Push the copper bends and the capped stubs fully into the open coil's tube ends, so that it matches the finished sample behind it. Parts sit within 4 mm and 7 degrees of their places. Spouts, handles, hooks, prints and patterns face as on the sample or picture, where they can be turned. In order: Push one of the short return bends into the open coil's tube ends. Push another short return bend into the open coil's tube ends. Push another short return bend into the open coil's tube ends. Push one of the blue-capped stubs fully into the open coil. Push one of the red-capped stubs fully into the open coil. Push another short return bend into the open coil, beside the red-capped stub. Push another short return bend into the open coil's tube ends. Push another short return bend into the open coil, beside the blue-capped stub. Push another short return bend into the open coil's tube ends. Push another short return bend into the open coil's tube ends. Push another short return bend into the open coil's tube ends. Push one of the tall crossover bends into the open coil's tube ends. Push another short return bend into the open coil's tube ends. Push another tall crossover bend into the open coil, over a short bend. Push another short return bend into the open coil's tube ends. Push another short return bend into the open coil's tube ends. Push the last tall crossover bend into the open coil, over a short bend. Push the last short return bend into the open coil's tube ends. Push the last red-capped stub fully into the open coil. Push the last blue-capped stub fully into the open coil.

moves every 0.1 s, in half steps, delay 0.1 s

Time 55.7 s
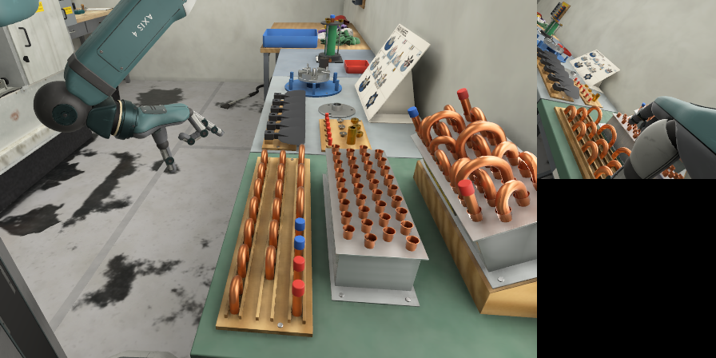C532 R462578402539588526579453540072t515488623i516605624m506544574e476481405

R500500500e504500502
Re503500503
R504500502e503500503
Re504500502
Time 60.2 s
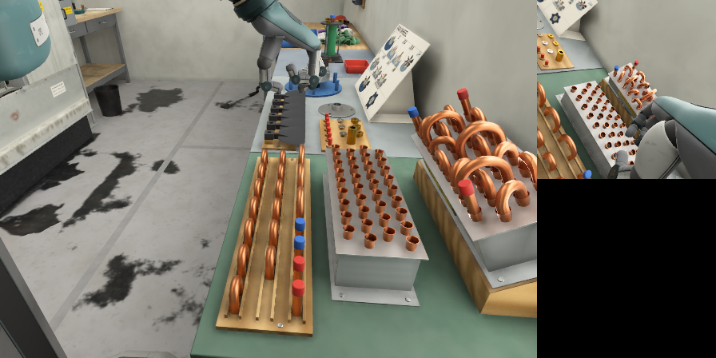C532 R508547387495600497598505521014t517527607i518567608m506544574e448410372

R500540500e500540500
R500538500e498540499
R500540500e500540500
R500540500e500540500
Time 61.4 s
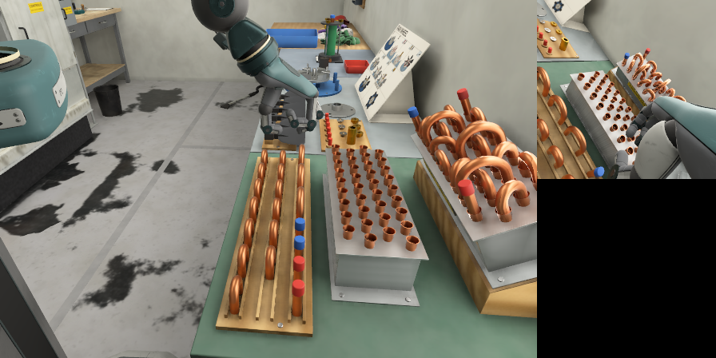C532 R508564387496600497598505521014t517527607i518567608m506544574e447429372

R501490498497498501500
R506480496495494507500
R516468494489488515500
R524462489482478523500
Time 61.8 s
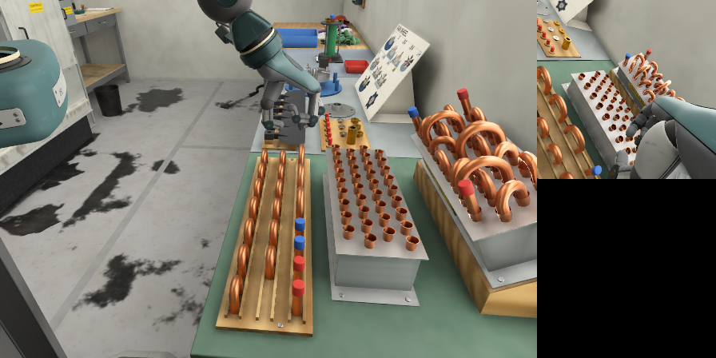C532 R508561386492600494597509524014t517527607i518567608m506544574e445428371

R533474484477468534500
R541490480477462540500
R543500481479460543500
R539502480484460543500
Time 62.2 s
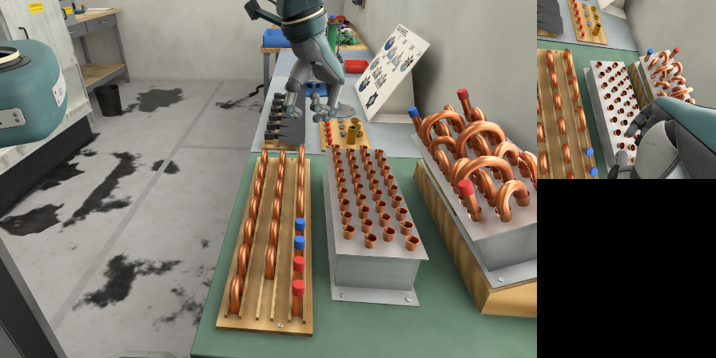C532 R515556382472592473582538542014t517527607i518567608m506544574e448430371

R529502482489466537500
R521502485495474528500
R512502492497486516500
R505502498500494506500
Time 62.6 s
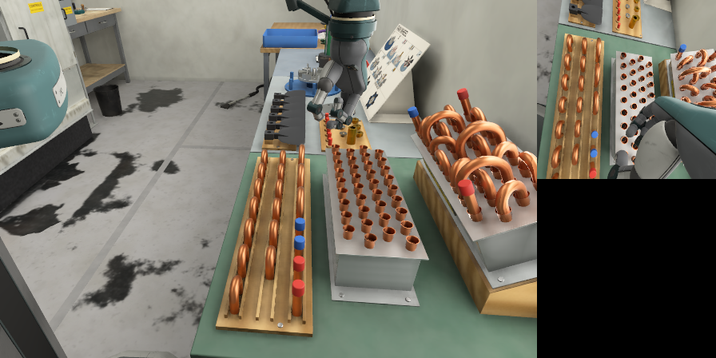C532 R521556378458581459559559555014t517527607i518567608m506544574e460439371

hold
R498500499
hold
hold
hold
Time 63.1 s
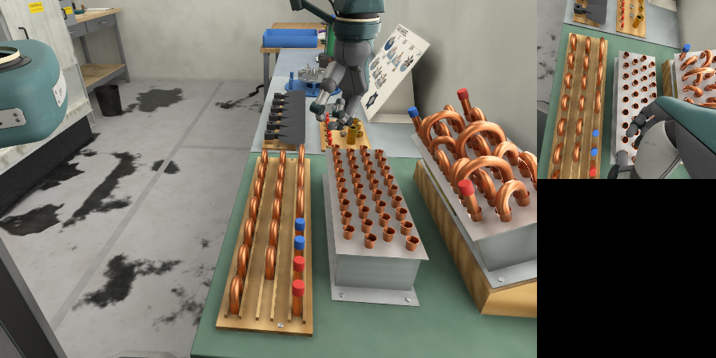C532 R521556377457580458557560556014t517527607i518567608m506544574e462440371

R498500504500496500500
R493500510500486500500
R481500525500468500500
R468502539500448500500
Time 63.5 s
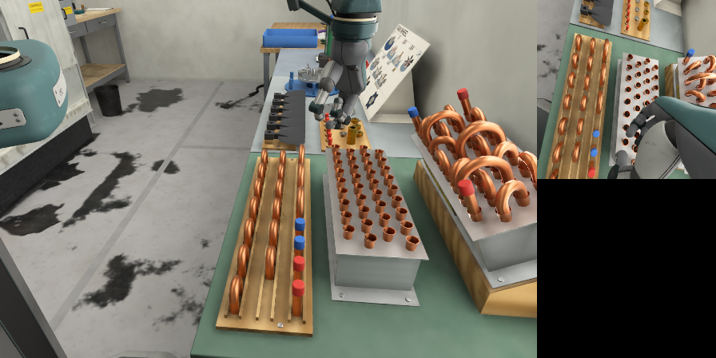C532 R520556379461580454552560560014t517527607i518567608m506544574e461440372

R458508552500428500500
R451522560500412500500
R447546562500406500500
R447568562500406500500
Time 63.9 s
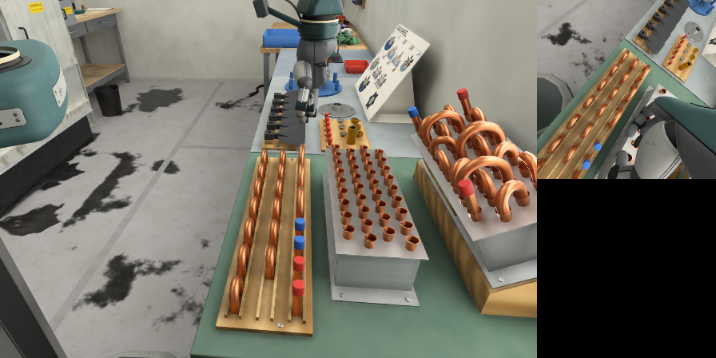C532 R512559390492580440511560579014t517527607i518567608m506544574e457437379

R446584560499406502500
R446594560500406500500
R447598558500406500500
R449598554500406500500
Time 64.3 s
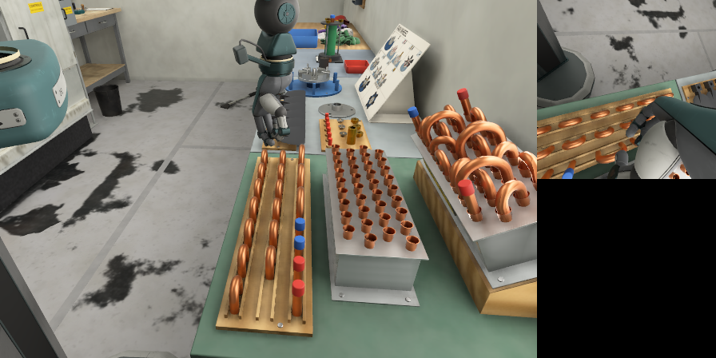C532 R502579404533580450456560567014t517527607i518567608m506544574e458443390

R450596552500408500500
R453592550500412500500
R463576541500426500500
R472556530501444498500
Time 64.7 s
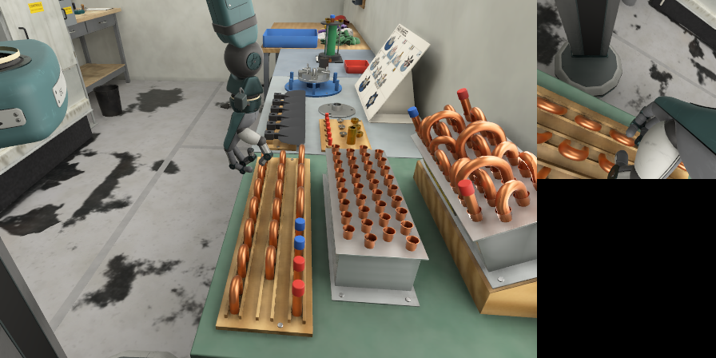C532 R492599416557580481424560524014t517527607i518567608m506544574e461455404

R484532517501466498500
R494514508500484500500
hold
R500500500
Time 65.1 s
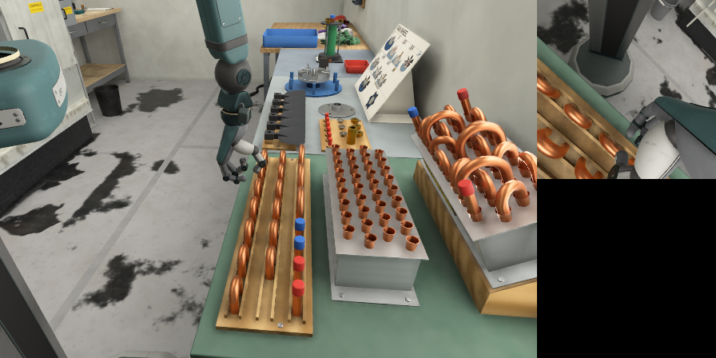C532 R489605420560580495420560507014t517527607i518567608m506544574e462461410

hold
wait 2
R503504499
R507510499
R514518497
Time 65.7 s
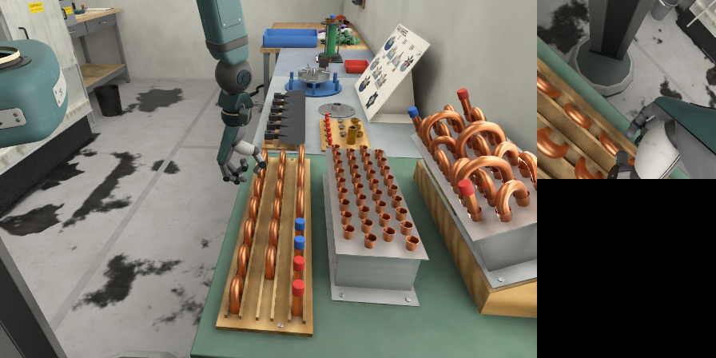C532 R490606420560580495420560507014t517527607i518567608m506544574e462462410

R519524497t500505500i500494500
R517520496
R510514498
Ri501494500
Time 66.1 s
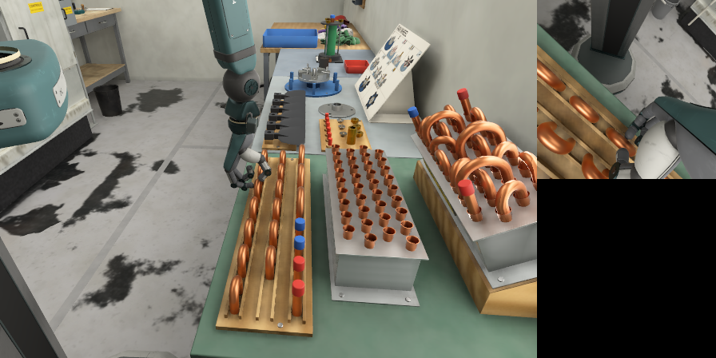C532 R493610420560580494420560507007t517531607i518563608m506544574e465466409

Ri501494500
R500500500t501501500i501494500
Rt501501498i501496497
Rt502510494i502491493m500500497
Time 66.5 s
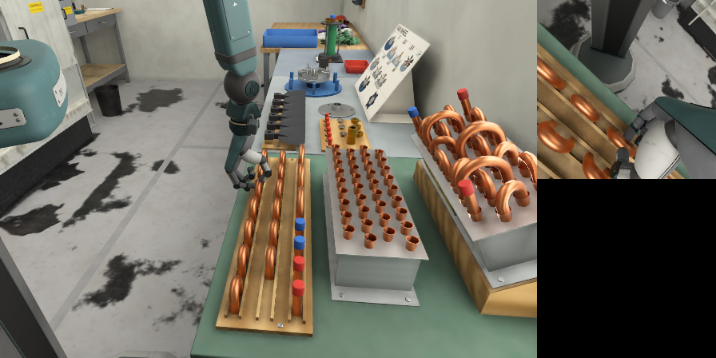C532 R493611420560580495420560507005t517531607i518558609m506544574e465467410

Rt502518490i503485489
Rt502519489i503484489m500500497
Rt502519490i503482489m500500497
Rm500500497
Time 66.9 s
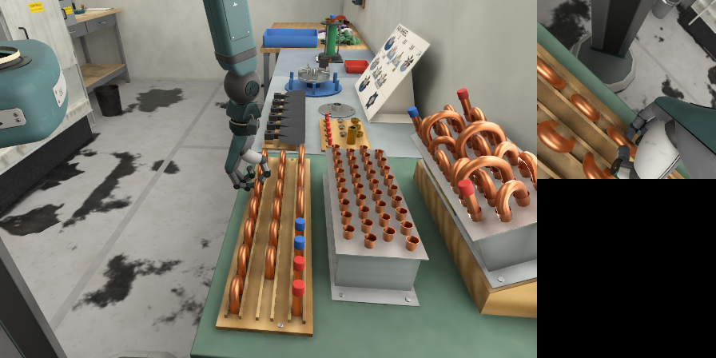C532 R493611420560580495420560507002t518534605i519557607m506544571e465467409

Rm500500497
R500498500m500500497
R500492500
R502482501m500500497
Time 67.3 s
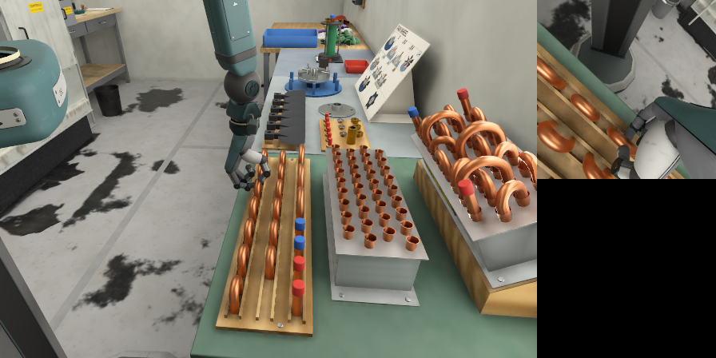C532 R493611420560580495420560507002t518534606i519557608m506544567e465467409

R510456502
R526430505m500500497
R555412508
R583404514
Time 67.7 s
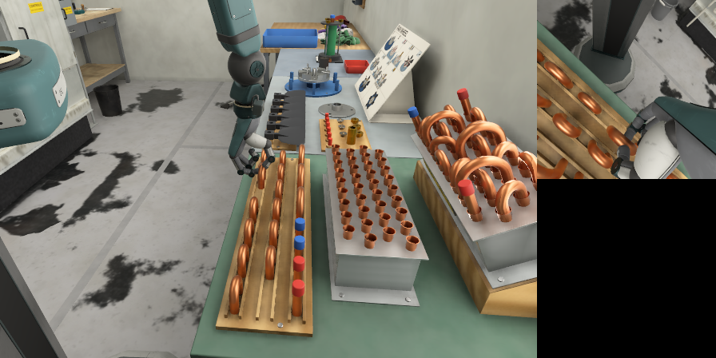C532 R497599420560580495420560507002t518534606i519557608m506544564e463459407

R605418518m500501499
R617440521
R621468523
R621488521
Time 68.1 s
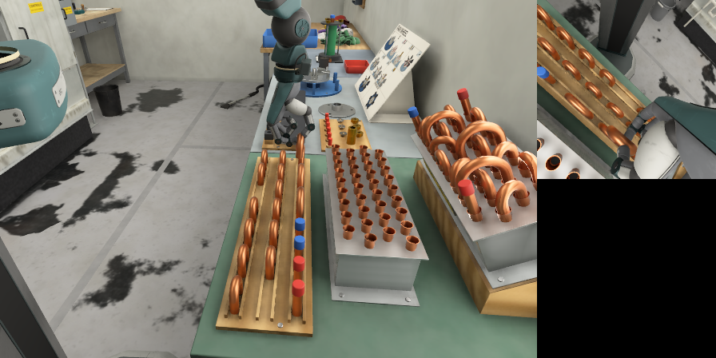C532 R521583425560580494420560507002t518534606i519557608m506545563e463455401

R621498521
R617500521
R601500519
R581502515
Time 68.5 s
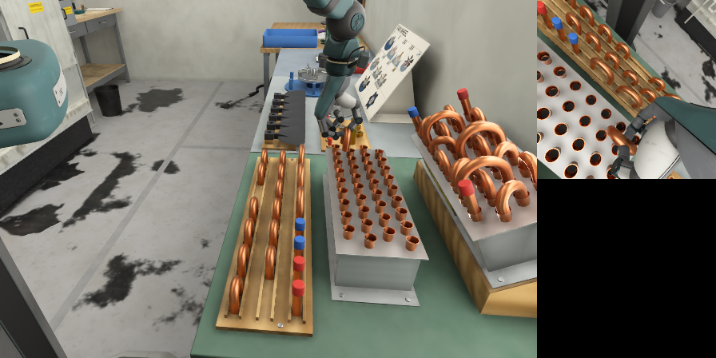C532 R546582429559581494420559507002t518534606i519557608m506545563e473471400

R552506511
R526510505
hold
hold
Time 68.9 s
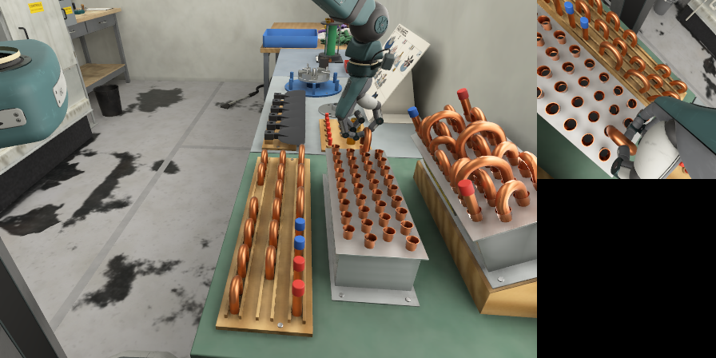C532 R556584431559580494420560507002t518534606i519557608m506545563e477484401

hold
hold
hold
R502502501501502498500
R501504503502502496500
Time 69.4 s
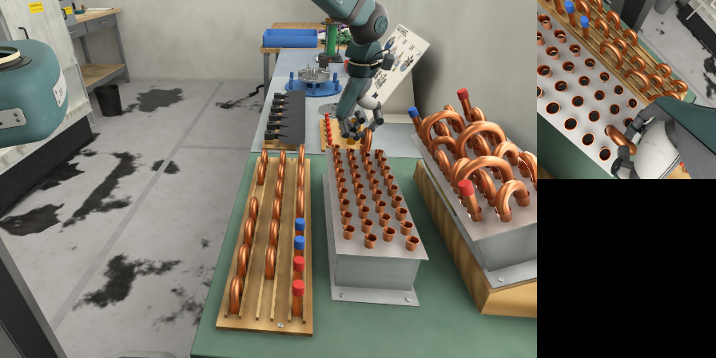C532 R556584431560580495420560507002t518534606i519557608m506545563e477484400

R501508503502502494500
R500510500502502494500
R500512500
R500512500
